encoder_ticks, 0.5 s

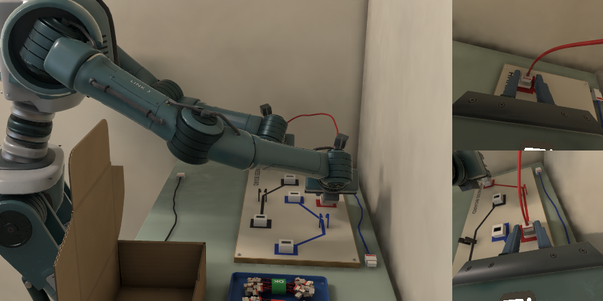R joints 58 28 -69 42 -53 58 -90, 623 -151 828, 23 79 -56, 96 -27 0, 29. L joints 47 -19 -35 36 141 104 106, 561 117 831, 21 79 -57, 97 -26 -1, 32. Torso joints 408. Base. Camera 172 -1339 1335, 17 94 -31, 98 -18 0
2710,2365,1268,2523,1444,2705,1027,29,2581,1836,1654,2461,3657,3227,3254,32,408,0,0,2048

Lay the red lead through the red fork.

2733,2424,1262,2601,1434,2717,1079,36,2559,1831,1638,2545,3635,3279,3203,36,408,0,0,2048
